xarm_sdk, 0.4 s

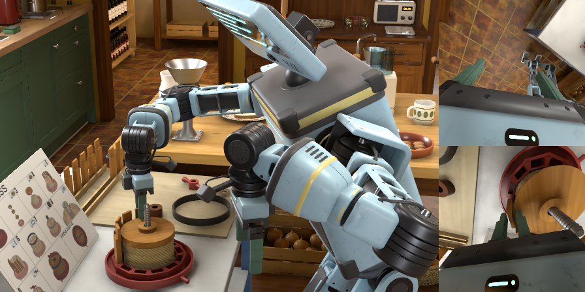R 475 -150 123, 0 0 -100, -17 98 0, 20. L 306 411 310, 0 0 -100, 0 -100 0, 110. Base. Camera 546 1473 944, -16 -92 -37, -98 17 0
right.set_servo_cartesian([474.8, -150.3, 123.2, -179.9, 0.2, -170.0])
right.set_gripper_position(153)
left.set_servo_cartesian([306.1, 410.8, 310.3, 179.9, 0.2, 0.0])
left.set_gripper_position(850)
base.move(0.0, 0.0, 0.0)

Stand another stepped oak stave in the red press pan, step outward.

right.set_servo_cartesian([480.1, -185.9, 169.1, -179.9, 0.3, -179.3])
right.set_gripper_position(214)
left.set_servo_cartesian([306.0, 411.1, 310.5, 179.9, 0.2, 0.0])
base.move(0.1, 0.0, 0.0)
